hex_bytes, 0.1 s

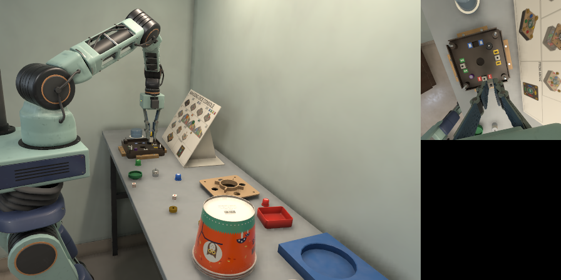R -236 442 1395, -1 100 -1, 90 1 44, 15. Base. Camera 543, 2 31 95, 100 -7 0

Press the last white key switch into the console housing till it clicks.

91D7D382480480180FEEE800800800
